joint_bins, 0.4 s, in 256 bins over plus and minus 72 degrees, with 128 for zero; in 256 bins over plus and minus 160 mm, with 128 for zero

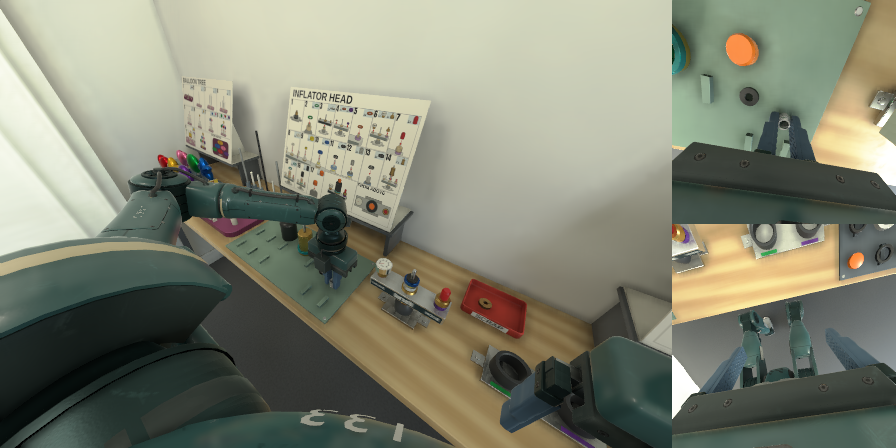R joints 99 33 -70 137 114 -101 108, 243 -99 215, 0 0 -100, 0 -100 0, 110. L joints 76 67 -90 117 79 -81 51, 386 286 18, 0 0 -100, 0 -100 0, 16. Torso joints 301. Base. Camera 98 53 477, 63 49 -60, 61 -79 0

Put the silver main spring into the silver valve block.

128 128 128 128 128 128 128 255 134 129 134 131 135 119 129 0 128 128 128 128
